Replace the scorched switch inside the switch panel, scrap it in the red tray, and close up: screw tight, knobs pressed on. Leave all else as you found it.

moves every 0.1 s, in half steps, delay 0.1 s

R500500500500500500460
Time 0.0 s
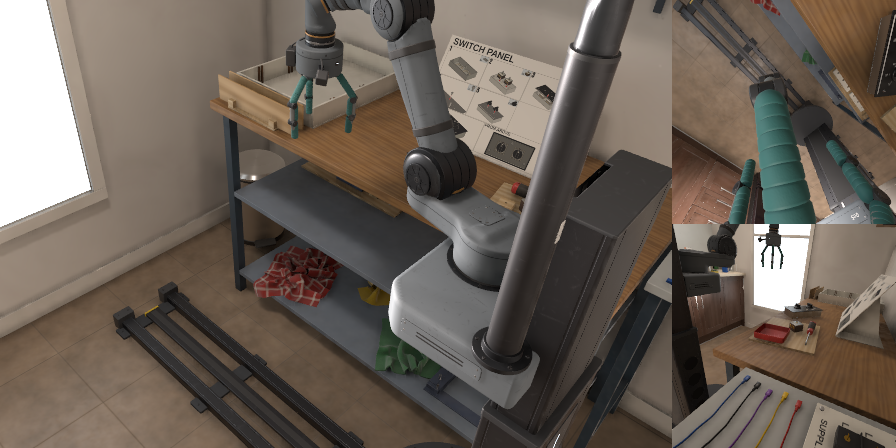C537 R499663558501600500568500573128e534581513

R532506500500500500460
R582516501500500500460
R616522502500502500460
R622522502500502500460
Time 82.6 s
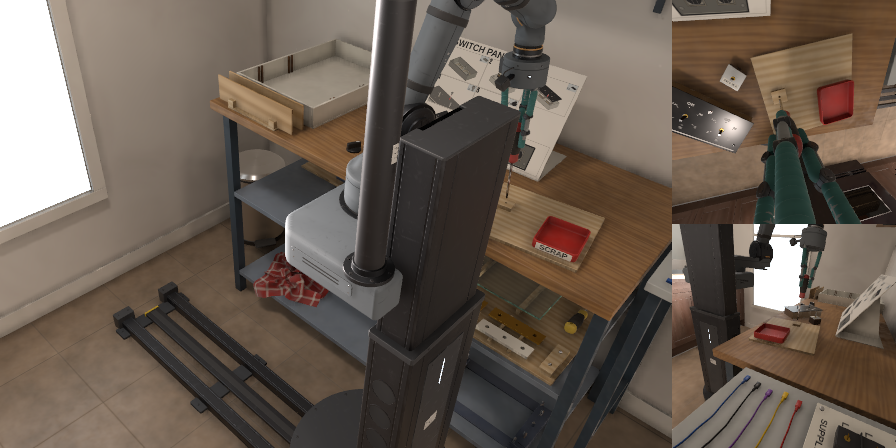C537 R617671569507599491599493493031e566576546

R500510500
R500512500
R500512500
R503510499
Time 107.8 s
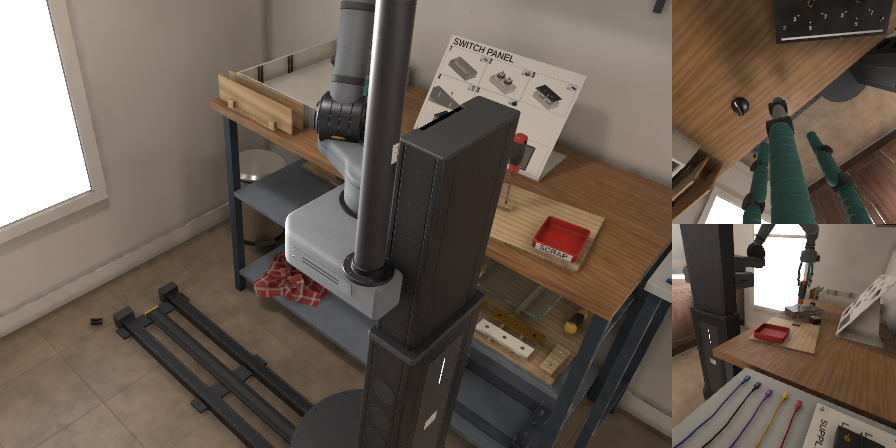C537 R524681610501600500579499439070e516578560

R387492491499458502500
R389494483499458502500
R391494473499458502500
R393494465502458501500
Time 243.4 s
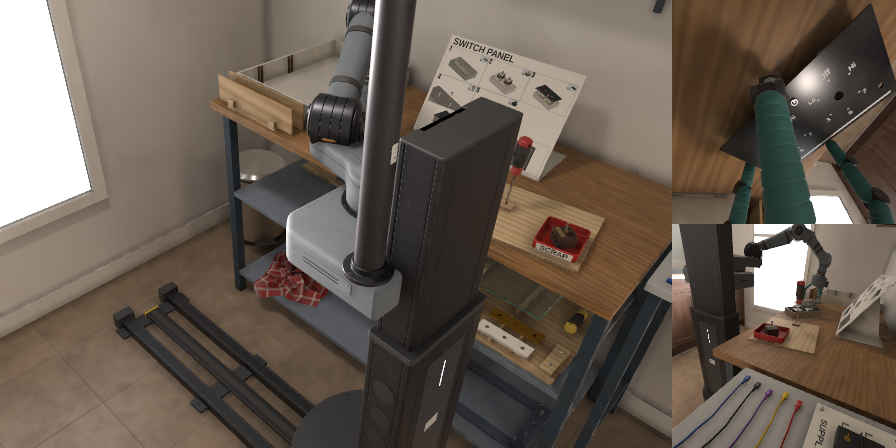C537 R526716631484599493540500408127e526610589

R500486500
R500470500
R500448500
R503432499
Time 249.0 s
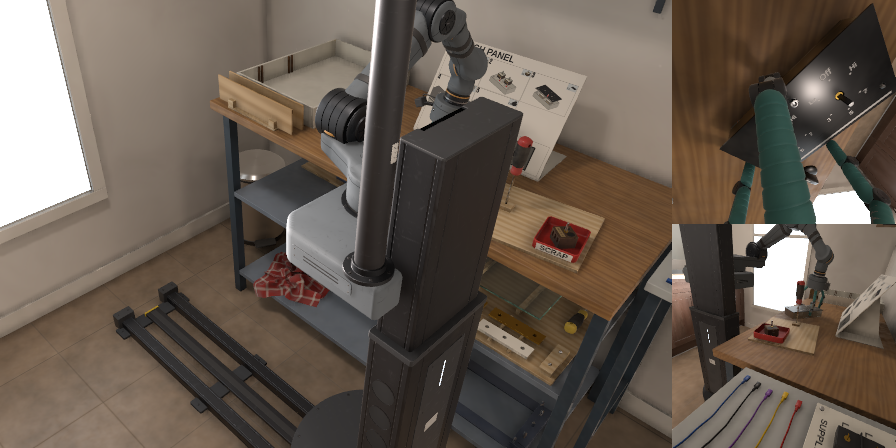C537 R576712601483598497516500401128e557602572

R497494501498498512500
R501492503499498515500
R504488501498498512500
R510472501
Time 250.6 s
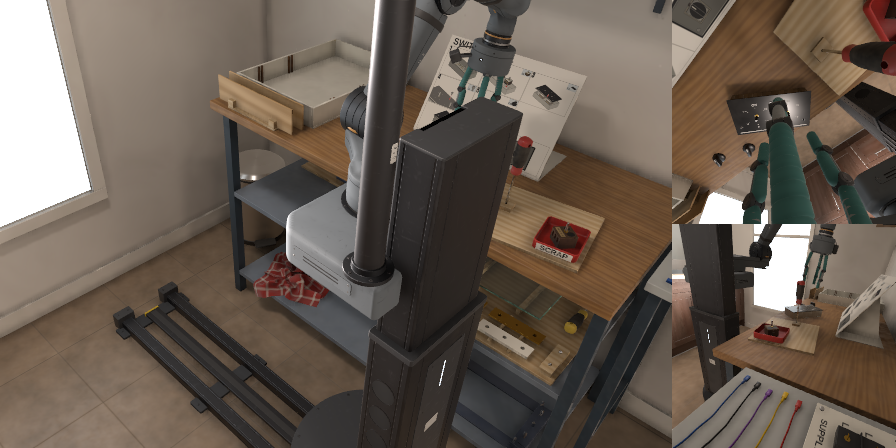C537 R596669587491599494583504444070e558581557

R543460460510434491500
R544466458507444492500
R548474453506456494500
R552486448503472497500
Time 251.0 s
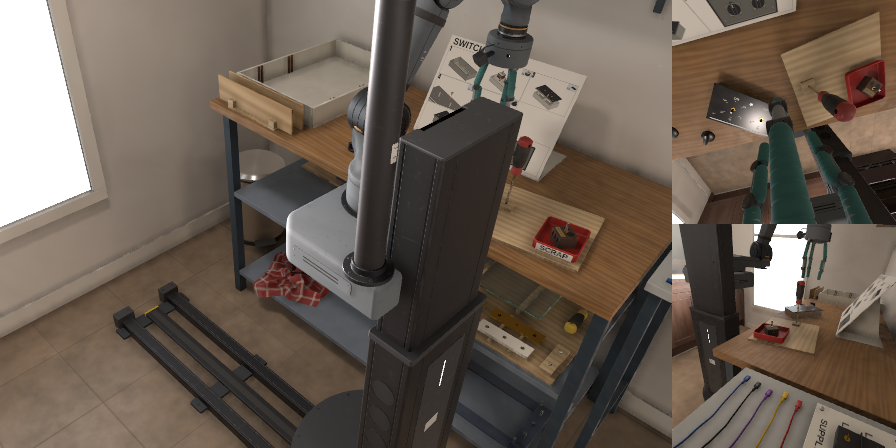C537 R606661578499600499599501485070e557577549

R555496445501484498500
R557502444
R553504444
R533502465
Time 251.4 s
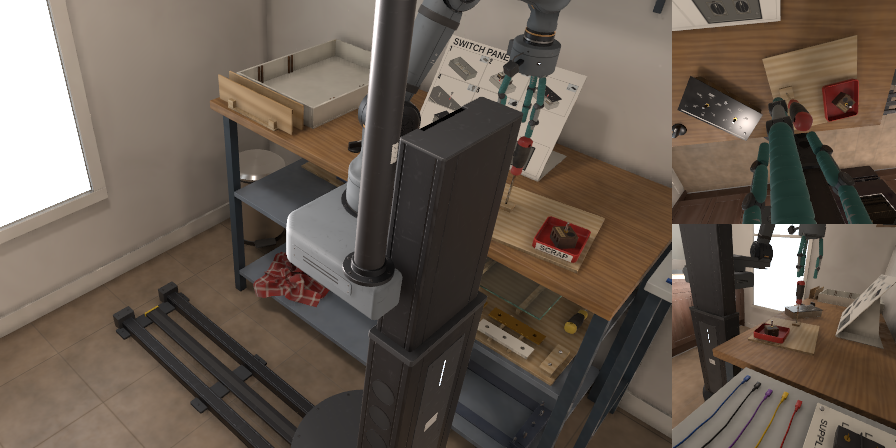C537 R617661567500600500600500492070e563577546

hold
R499500502
hold
hold
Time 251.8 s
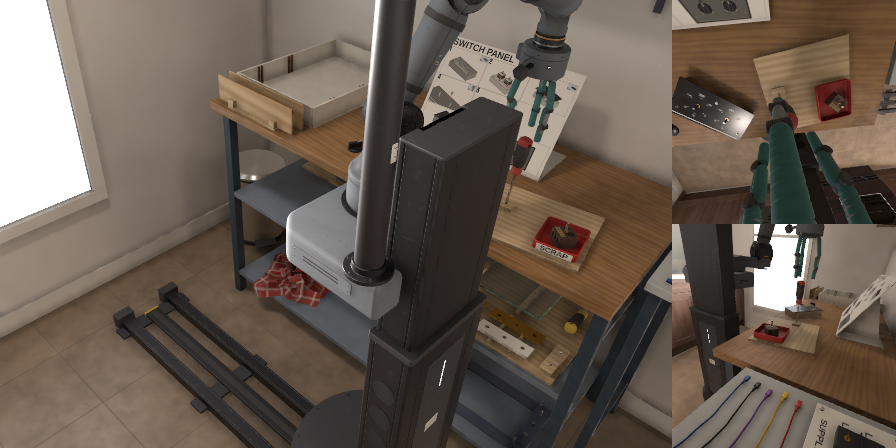C537 R620661564500600500600500492070e566577544

hold
R504518495504500501490
R506536489505500504500
R508542490505500504500
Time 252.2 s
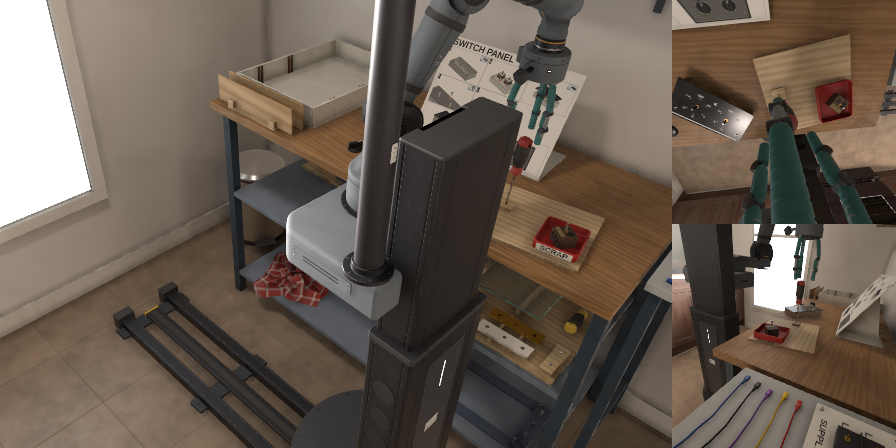C537 R620664564499600501600501492069e567578544

R506542494504500501500
R501544498
R497542501
R497524501
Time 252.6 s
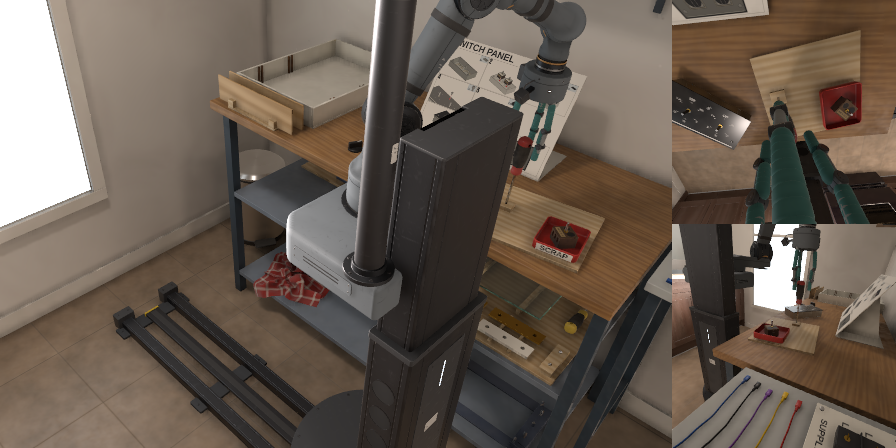C537 R621675563497600503600503492060e571580544

R500506500
hold
R500500500500500500460
R500500500500500500460
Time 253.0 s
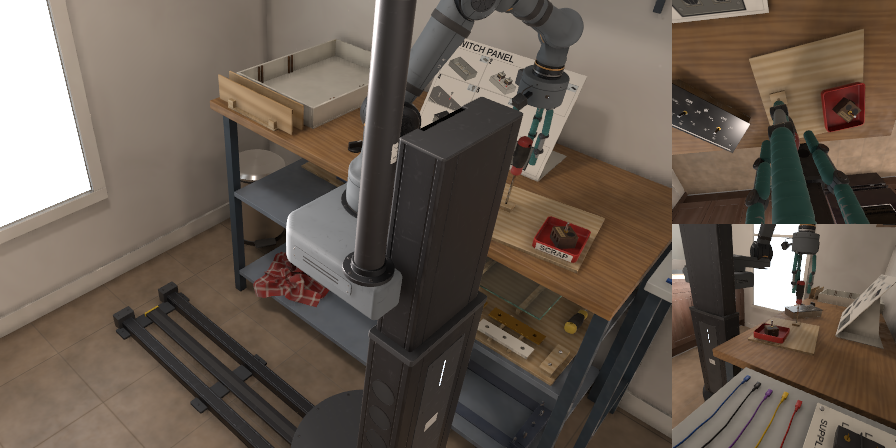C537 R621675563497600503600503492059e571580544

R500500500500500500460
R500500500500500500460
R500500500500500500460
R500500500500500500465
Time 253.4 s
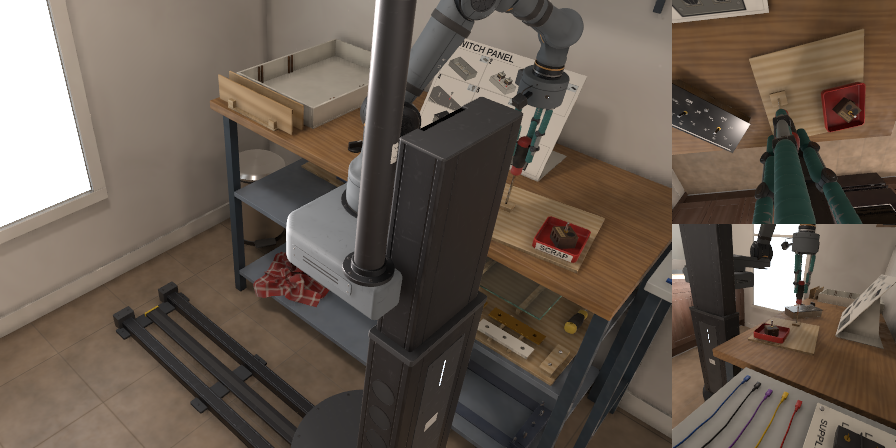C537 R621675563497600503600503492035e571580544

hold
hold
hold
hold
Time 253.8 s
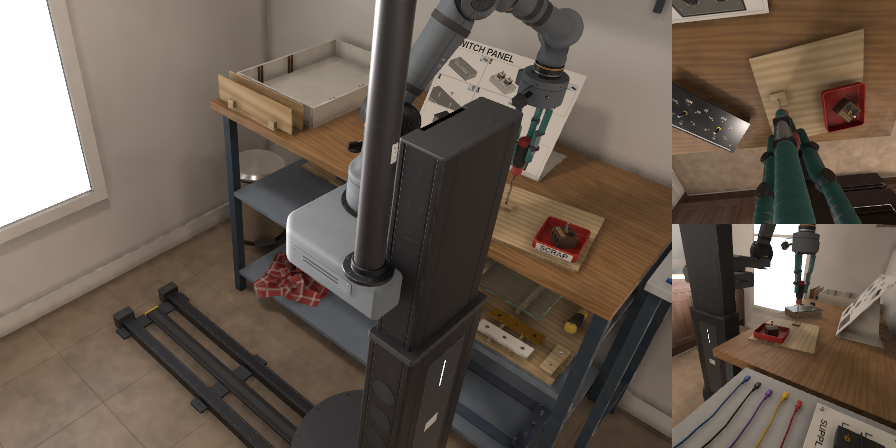C537 R621675563497600503600503492033e571580544

R500492500
R500482500
R501472498
R501468498499500497500
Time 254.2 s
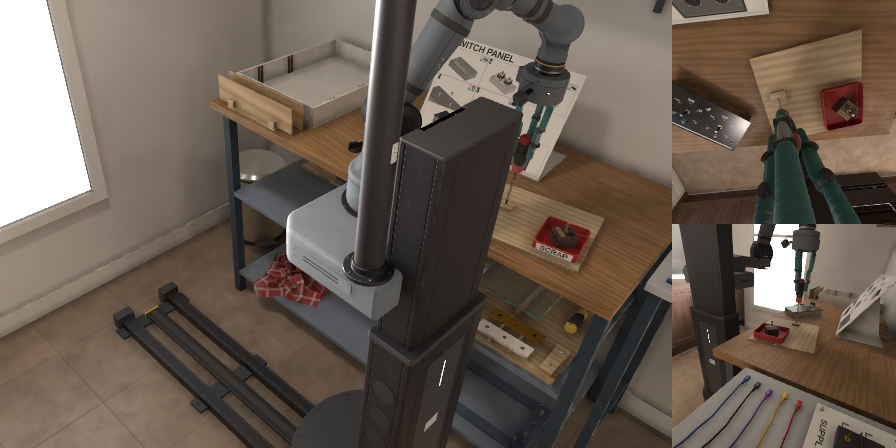C537 R621672562498600503600503492032e570579544

R502466501495500496500
R499466502492500497500
R499478502496500499500
hold
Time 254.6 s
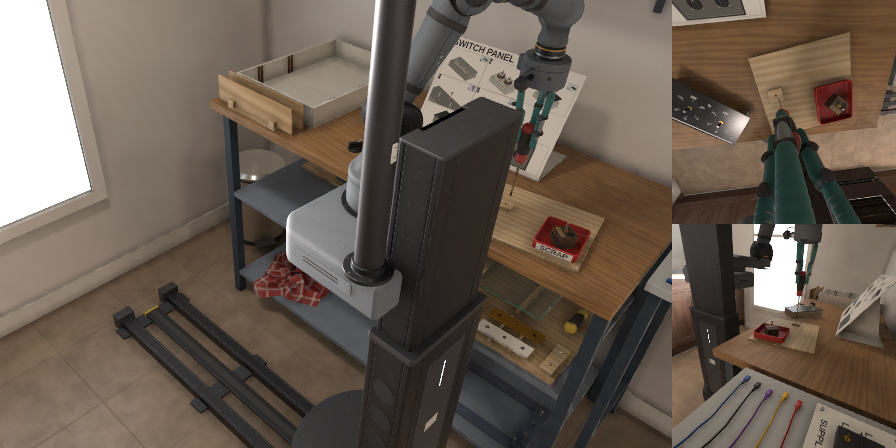C537 R621666563500600500600500492032e568578544

hold
hold
hold
R470480526500474500500
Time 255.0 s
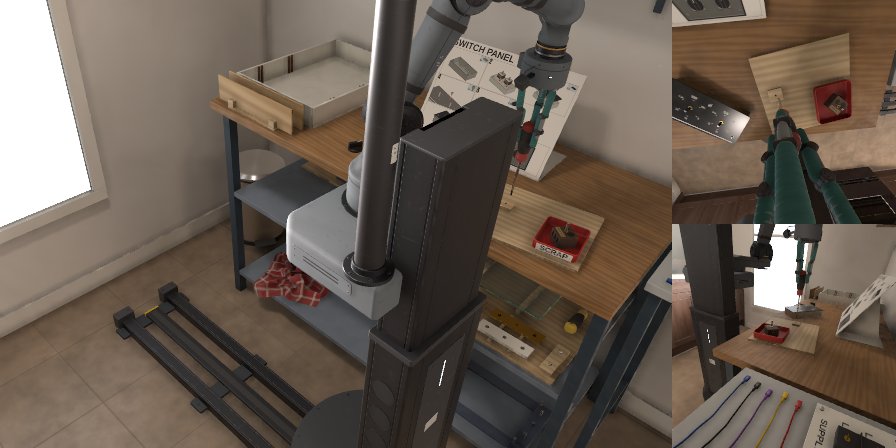C537 R621665563500600500600500492032e567578544

R441460554500448500500
R426458568498436499500
R425472569500430500500
R428488566499422502500
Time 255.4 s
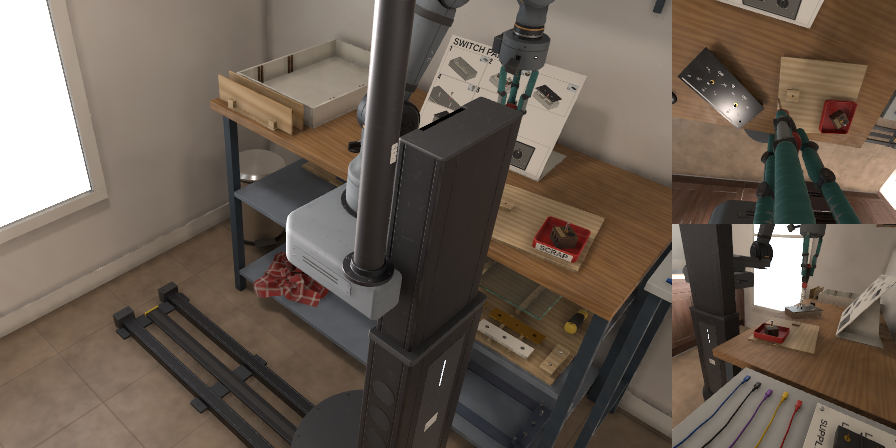C537 R608658574501600499595500531032e559576546

R428496566499416502500
R429498564502414501500
R433502559502418501500
R451516544499438502500
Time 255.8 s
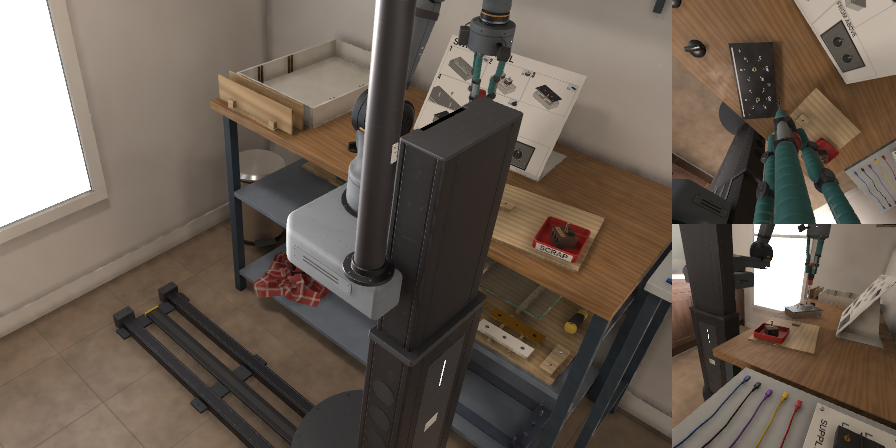C537 R591658589500600500551500586032e549574550

R472526526500462500500
R489520513502482501500
hold
hold
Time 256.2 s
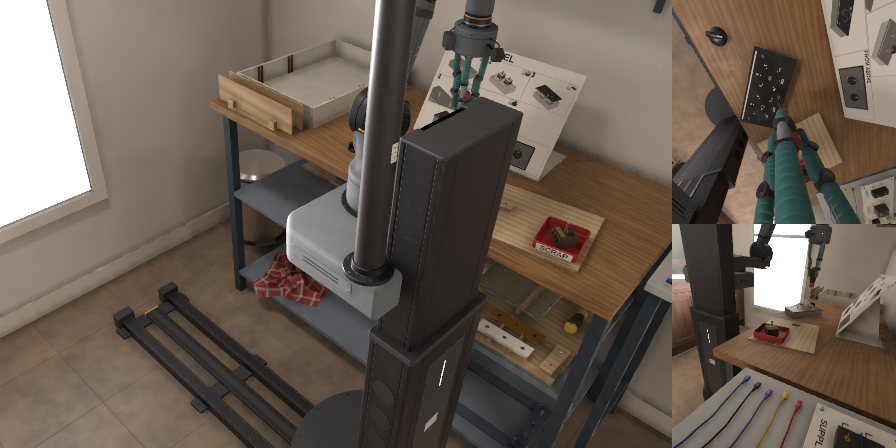C537 R587662593500600499534500594032e548575552

hold
R503512499
R505524498
R503526499
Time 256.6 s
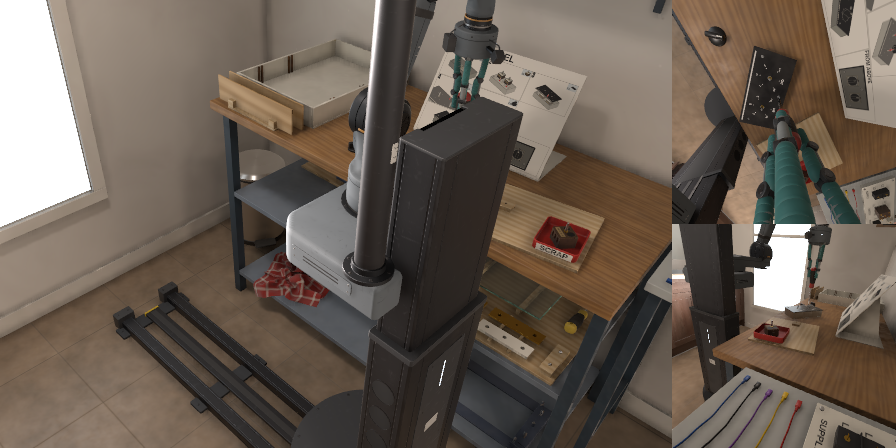C537 R588663593500600500535500594032e548575552

R500522500500508500500
R498512499500544500500
R500508500500584500500
R502508501500602500500
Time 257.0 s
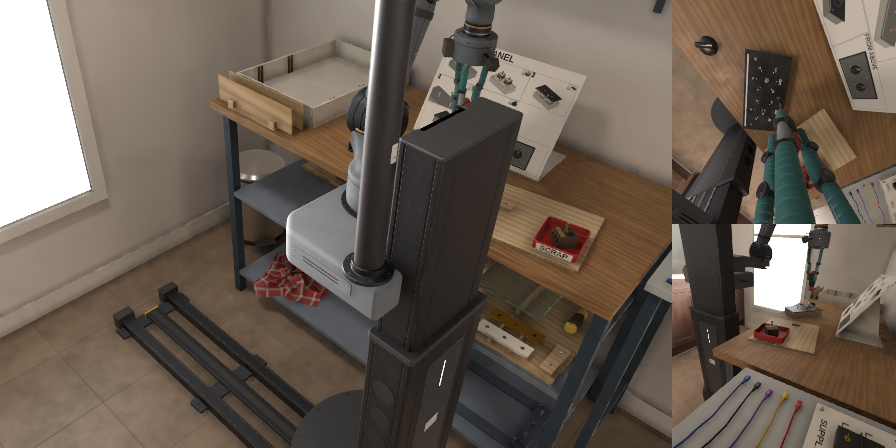C537 R588666593500600500556500583032e549576553

R502508501500604500500
R500508500500604500500
R499508502502606501500
R501508503500606500500
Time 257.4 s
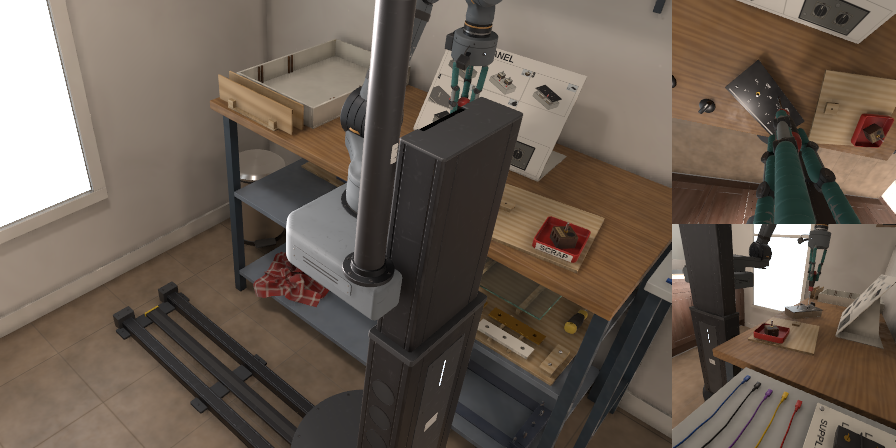C537 R588666592500600500598500518032e548577554

R502508501500604500500
R502508501501604498500
R502508501501606498500
R502508501498606499500
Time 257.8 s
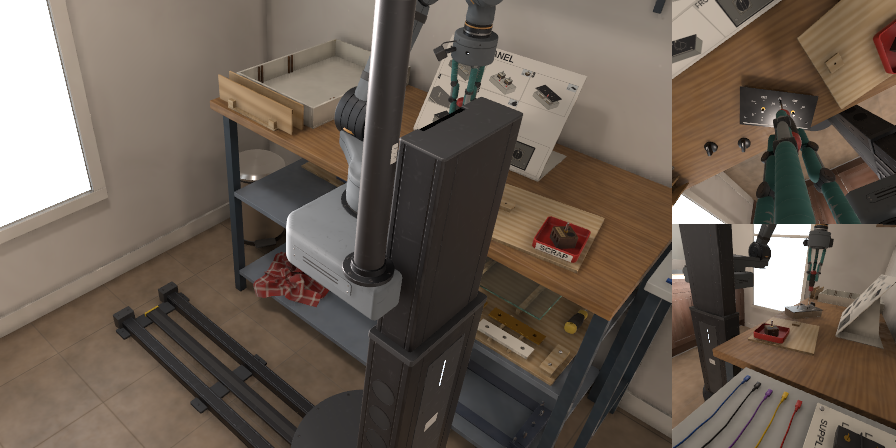C537 R588666593500600500582501443031e547577554

R502508501498606499500
R503508499500604500500e490512503
R501508498501604498500
R500508500499606497500
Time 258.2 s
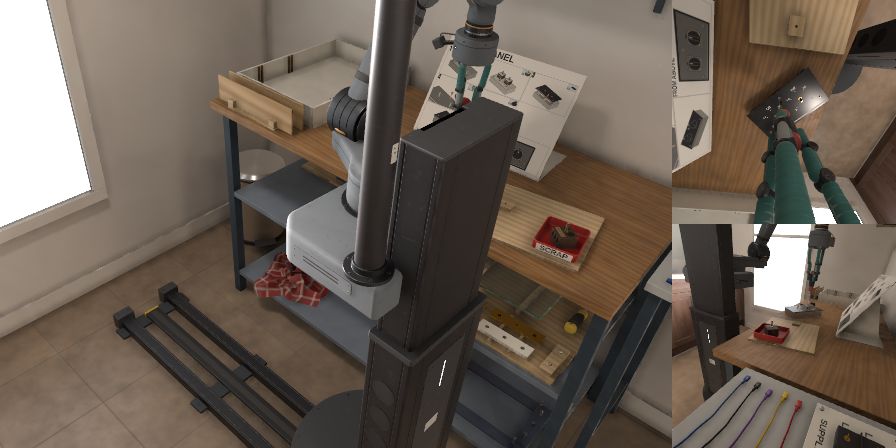C537 R588666593499600500506500400031e545580555

R501508503498604499500
R502508501500604500500
R503506499500606500500
R500506500500606500500
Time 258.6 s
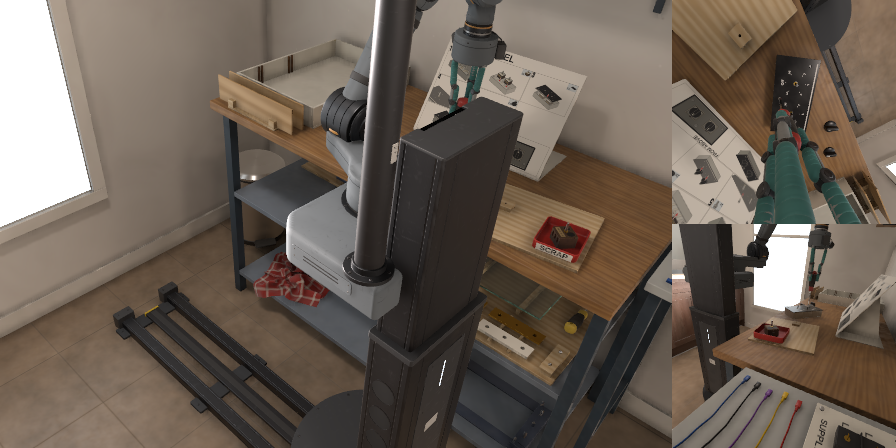C537 R588666593499600500432500426031e545581556

R501506503500604500500
R501506503501604498500
R502506501501606498500
R502506501501606498500
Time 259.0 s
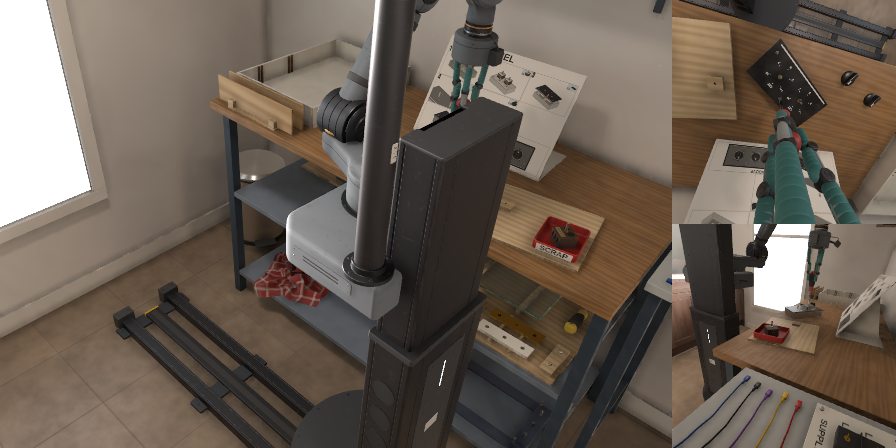C537 R588666593499600500401499487031e545582556

R502504501500598500500
R502490501501560498500
R502476501501514498500
R502476501499460497500
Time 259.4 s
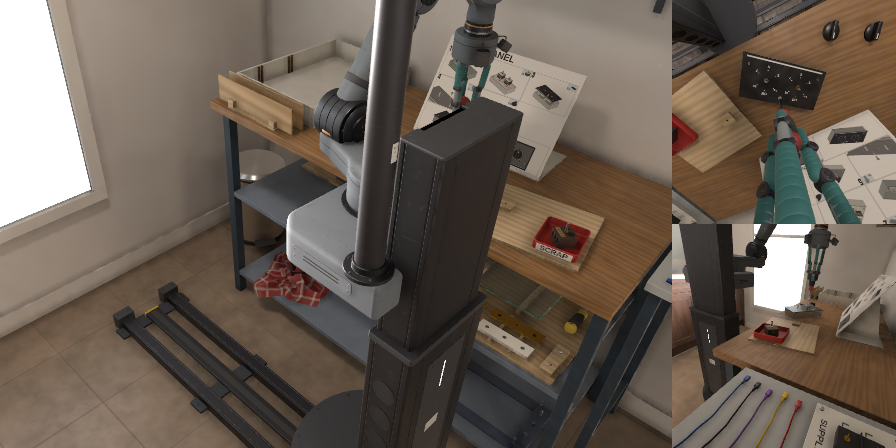C537 R588664593500600500409500541031e544582555

R500490500500416500500
R500500500500398500500
R502502501500398500500
R499500502500398500500
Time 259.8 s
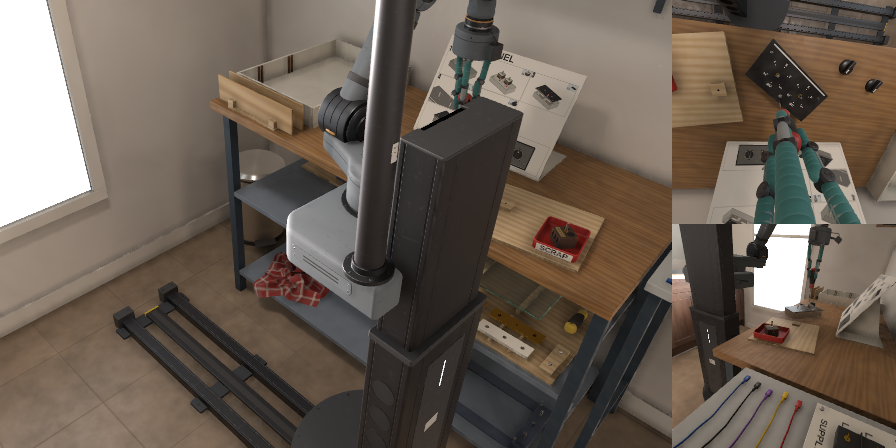C537 R588663593500600500402500481031e544581555

R500498500500398500500
R498498499500396500500
R500500500500396500500
R500500500500396500500
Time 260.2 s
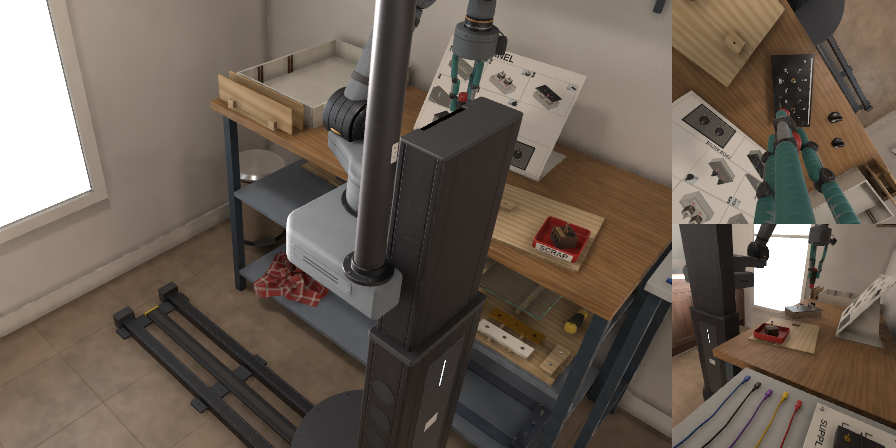C537 R588663593500600500453500411031e545579555

R500500500500396500500
R500500500500398500500
R500500500500398500500
R500500500500396500500
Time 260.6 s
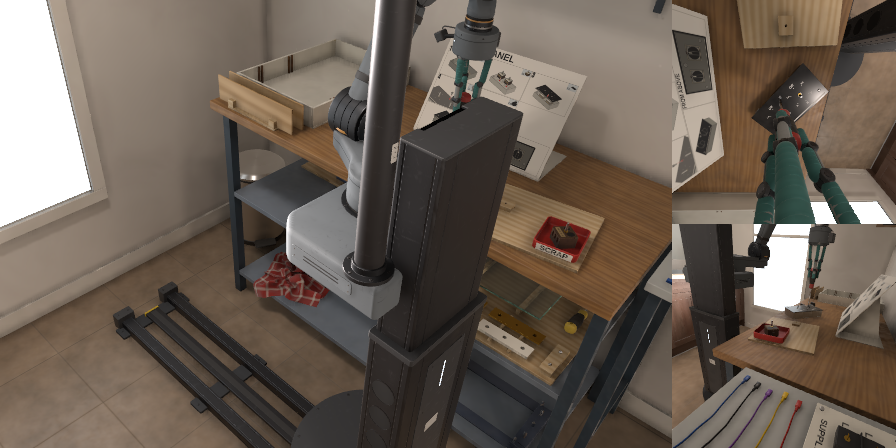C537 R588663593500600500530500405031e545578554

R500500500498396499500
R500498500498396499500
R500500500500396500500
R500500500500396500500
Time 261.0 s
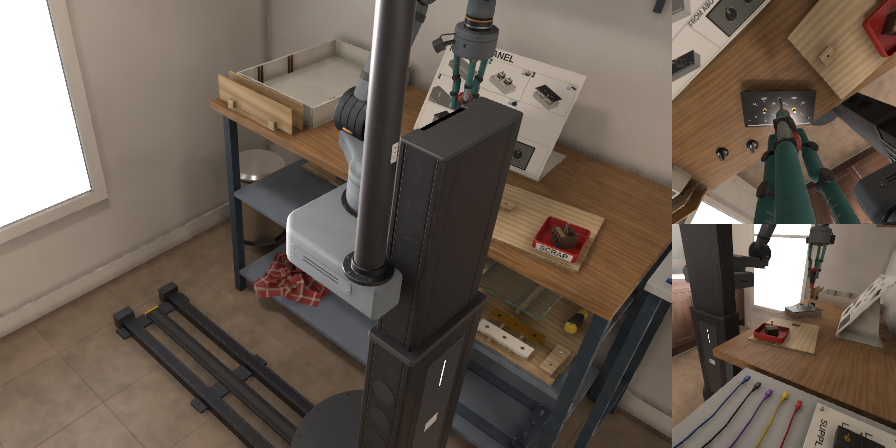C537 R588663593500600500585500447031e546577554

R500500500500396500500
R500498500500396500500
R500500500499396502500
R500500500500396500500
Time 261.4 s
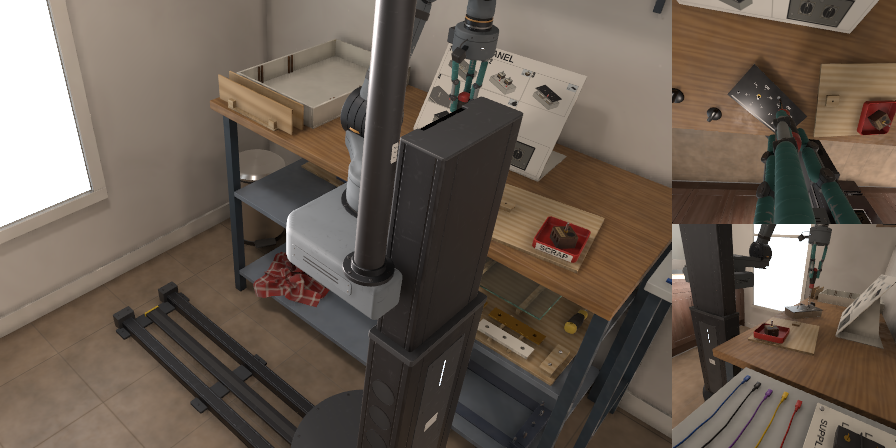C537 R588663593500600500597500524031e547576553

R500500500500398500500
R500498500500396500500
R500500500500404500500
R500500500500440500500
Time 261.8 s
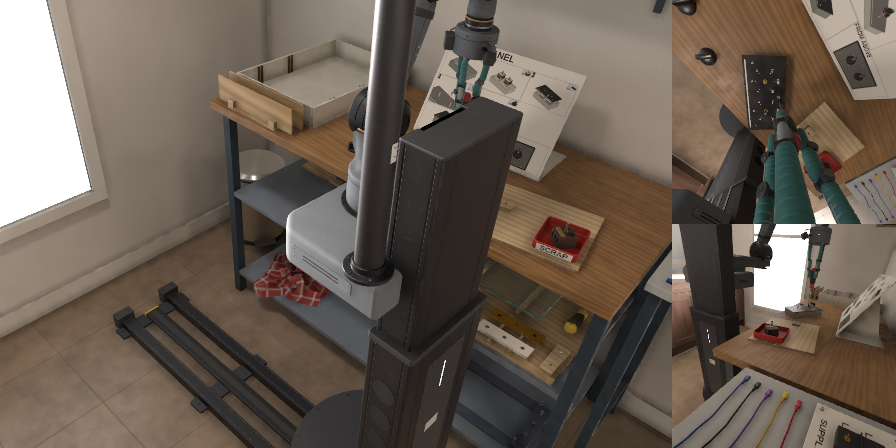C537 R588663593499600500551500586031e549575552

hold
hold
R500500500501500498500
hold
